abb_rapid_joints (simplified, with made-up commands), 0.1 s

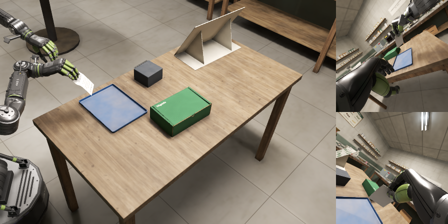R joints 69 13 -87 105 -20 -95 86, 567 27 1032, 79 -6 -62, 61 -3 79, 0, tips 15 39 124, 21 51 125, 4 50 124, -12 46 121, -28 49 109. L joints 84 96 -106 130 69 -8 7, 406 276 952, 39 -27 -88, -72 50 -47, 44, tips 15 -17 125, 21 -76 125, 4 -77 125, -13 -78 121, -28 -79 109. Torso joints 413. Base. Camera 763 -1175 1921, 14 71 -69, 99 -15 5
T_ROB_R: MoveAbsJ [68.8,12.5,-86.6,104.7,-19.9,-94.9,85.6], v10, fine, tool0;
T_ROB_R: g_MoveTo 0.0;
T_ROB_R: Set_thumb [15.1,39.1,124.1];
T_ROB_R: Set_index [21.1,50.7,125.4];
T_ROB_R: Set_middle [4.2,49.7,124.3];
T_ROB_R: Set_ring [-11.9,46.0,121.4];
T_ROB_R: Set_little [-27.6,49.0,109.3];
T_ROB_L: MoveAbsJ [83.9,96.3,-106.0,129.9,69.4,-7.7,6.8], v10, fine, tool0;
T_ROB_L: g_MoveTo 44.4;
T_ROB_L: Set_thumb [15.0,-17.2,124.7];
T_ROB_L: Set_index [21.3,-76.5,124.9];
T_ROB_L: Set_middle [3.9,-76.8,125.2];
T_ROB_L: Set_ring [-12.7,-77.8,121.4];
T_ROB_L: Set_little [-27.7,-79.3,109.2];
Set_torso [412.9];
Set_base [0.0,0.0,0.0];

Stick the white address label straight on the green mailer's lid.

T_ROB_R: MoveAbsJ [68.8,12.6,-86.6,104.8,-19.9,-94.9,85.7], v80, fine, tool0;
T_ROB_R: Set_thumb [14.2,47.9,121.2];
T_ROB_R: Set_index [20.4,44.9,123.2];
T_ROB_R: Set_middle [4.5,45.6,121.8];
T_ROB_R: Set_ring [-11.8,45.8,121.2];
T_ROB_R: Set_little [-27.6,48.9,109.3];
T_ROB_L: MoveAbsJ [84.0,96.4,-106.0,130.0,69.1,-7.8,7.0], v150, fine, tool0;
T_ROB_L: g_MoveTo 44.2;
T_ROB_L: Set_thumb [14.5,-17.2,124.7];
T_ROB_L: Set_middle [3.9,-76.9,125.2];
T_ROB_L: Set_ring [-12.4,-77.6,121.6];
T_ROB_L: Set_little [-27.5,-79.6,108.7];
Set_base [-0.1,-32.5,2.0];
